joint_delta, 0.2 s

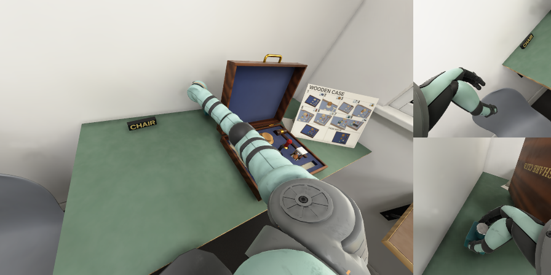R joints 64 48 -20 50 44 -113 163, 657 -559 58, 41 -23 -88, -49 -87 0, 41, tips 13 11 104, 18 64 105, 3 65 105. L joints 40 63 17 131 106 -111 61, 483 283 261, 25 -9 -97, -91 33 -26, 49, tips 12 -8 105, 18 -70 105, 3 -70 105. Torso joints 153. Base. Head -41 35. Camera 190 -58 505, 46 -54 -71, -63 -76 16

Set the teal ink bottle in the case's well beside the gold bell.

R429544530697585418488485t501520496i500489498m500492498 L499500501501500500500499t500501500i500500500m500500500 B500500500
